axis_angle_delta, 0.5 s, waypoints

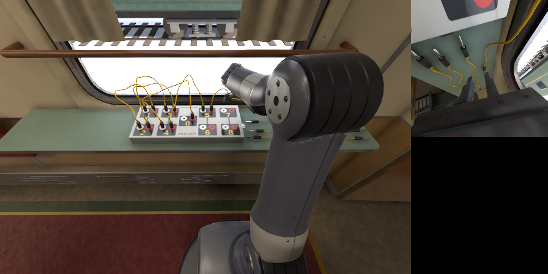R 549 -79 85, 26 -63 -73, 96 17 20, 26. Base. Head 0 50. Camera 18 154 521, 65 0 -76, 0 -100 0

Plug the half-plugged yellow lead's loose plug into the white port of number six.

position: 1.4 -3.4 -2.6; rotation: -0.73 0.35 0.59 21.4
base: 0.0 0.0 0.0
